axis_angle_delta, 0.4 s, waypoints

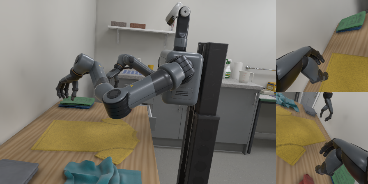R 409 -308 968, -1 -1 -100, 78 63 -1, 42, tips 17 18 124, 26 76 125, 6 77 124, -15 77 121. L 597 -6 973, 4 4 -100, -83 55 -1, 36, tips 17 -22 123, 26 -73 124, 6 -75 124, -15 -77 121. Base. Camera 277 1073 1277, -4 -97 -22, -100 2 9

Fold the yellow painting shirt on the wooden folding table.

right position: -2.8 4.3 -2.4; rotation: 0.02 0.02 1.00 26.3; gripper: 4.4; thumb: 0.0 -0.1 0.0; index: 0.0 0.1 0.0; middle: 0.0 0.1 0.1; ring: 0.0 0.0 0.0
left position: 4.5 -6.3 -5.4; rotation: 0.06 -0.05 -1.00 23.0; gripper: 4.4; thumb: 0.0 0.5 0.0; index: 0.0 -0.4 0.0; middle: 0.0 -0.2 0.0; ring: 0.0 0.0 0.0
base: 0.0 0.0 0.0
